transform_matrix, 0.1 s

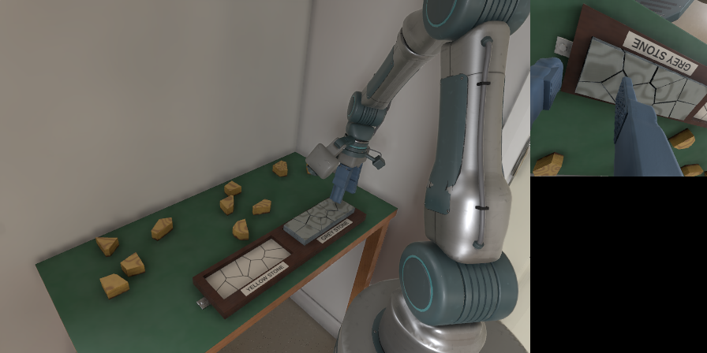R 320 -295 73, 6 17 -98, 15 97 18, 61. Base. Camera 98 477 643, 42 -72 -55, -84 -53 5
matrix: -0.988 0.146 0.059 0.320 0.154 0.973 0.171 -0.295 -0.033 0.178 -0.983 0.073; gripper: 0.061
base: 0.000 0.000 0.000

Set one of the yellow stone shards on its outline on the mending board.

matrix: -0.988 -0.156 0.003 0.362 -0.154 0.977 0.147 -0.317 -0.026 0.145 -0.989 0.073
